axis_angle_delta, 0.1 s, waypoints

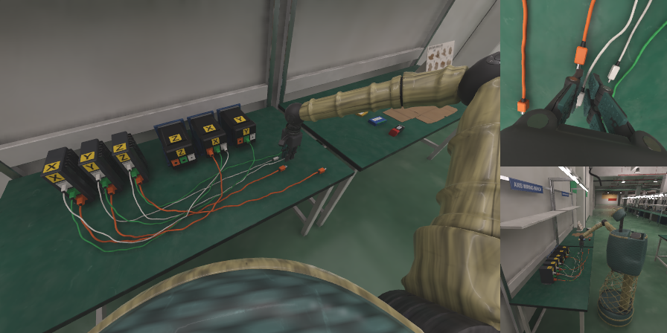R 745 -285 64, 1 -3 -100, 93 36 0, 12. Base. Head -8 47. Camera 129 -12 678, 68 -9 -73, -14 -99 0

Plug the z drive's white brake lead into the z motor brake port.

position: -0.8 7.0 3.8; rotation: -0.01 0.03 1.00 16.0; gripper: 0.0
base: 0.0 0.0 0.0
head: 0.3 -0.3
